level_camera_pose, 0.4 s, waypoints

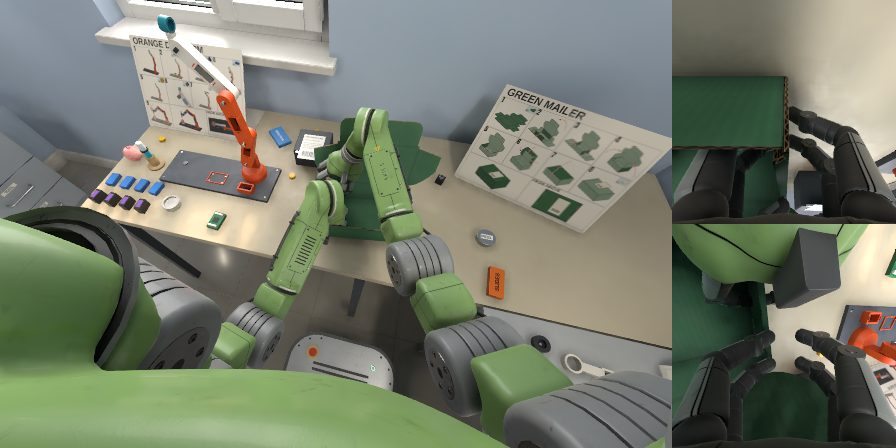R -19 625 486, -39 92 9, -91 -39 10, 21, tips 19 -17 145, 18 21 146, -18 20 146, -18 -18 145. L -14 700 418, 5 93 36, -99 0 13, 4, tips 19 9 143, 18 -11 143, -18 -10 142, -18 9 143. Base. Camera 727, 0 87 49, 100 0 0
R495656371461592509409461510021t500500500i500500500m500500500r500500500 L496675354505593536401500513004t500500500i500500500m500500500r500500500 B500500500

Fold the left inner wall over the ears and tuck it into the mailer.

R495658371462592508408461510030t500491504r500495502 L496677355505593536401500513000t499495498i501508497m501513495r501487495 B500500501
